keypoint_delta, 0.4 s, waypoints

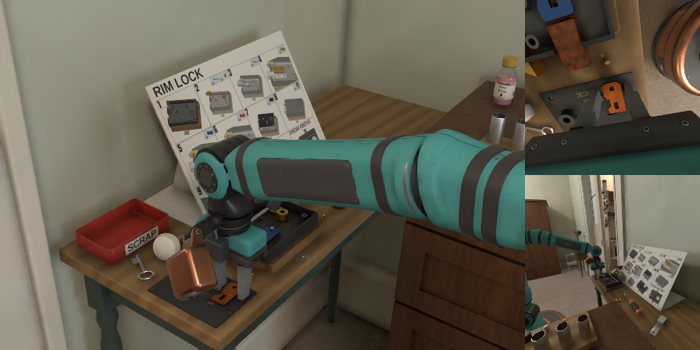R -45 709 865, 0 100 0, 80 0 -61, 38. Base. Camera 725, 0 50 87, 100 -1 0

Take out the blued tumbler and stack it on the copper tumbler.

R502460504 B500500500
